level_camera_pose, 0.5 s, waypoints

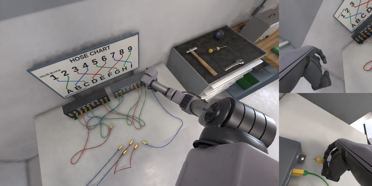R 94 852 488, -40 91 -11, 91 41 10, 0, tips 14 35 108, 21 54 110, 5 45 63, -12 43 56, -28 40 51. L -373 600 -200, -49 86 12, 63 45 -64, 12, tips 16 -28 108, 23 -66 109, 5 -43 74, -11 -40 66, -27 -38 59. Base. Head -58 62. Camera 896, 0 88 47, 100 0 0
R523713372460591489591541510000t500500500i500500500m500500500r500500500l500500500 L407650200451586512563545436012t500500500i500500500m500500500r500500500l500500500 B500500500 E500500

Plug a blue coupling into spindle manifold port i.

R521713376460591489591541510000t503507497i500494496m500500499r500500499l500500499 Li501500500
